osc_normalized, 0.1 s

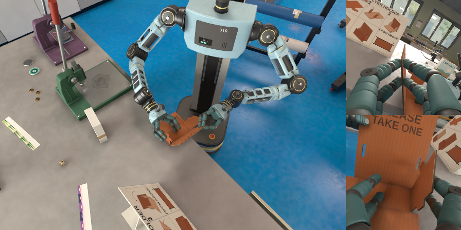R 571 -84 40, 51 79 -34, 86 -46 23, 73, tips 19 -45 131, 19 44 131, -19 45 132, -19 -44 131. L 537 57 121, 86 -51 -1, -45 -77 45, 0, tips 19 4 130, 19 -8 131, -19 -7 130, -19 6 130. Base. Camera 1109 90 1060, -52 -16 -84, -30 96 1

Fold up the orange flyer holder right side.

[0.000, 0.000, 0.000, 0.000, 0.000, 0.000, -0.29, 0.000, 0.000, 0.000, 0.000, 0.000, 0.000, 0.000, 0.000, 0.000, 0.000, 0.000, 0.000, -0.002, -0.004, 0.001, 0.005, 0.001, 0.002, 1.00, 0.000, 0.000, 0.000, 0.000, 0.000, 0.000, 0.000, 0.000, 0.000, 0.000, 0.000, 0.000, 0.000, 0.000, 0.000]
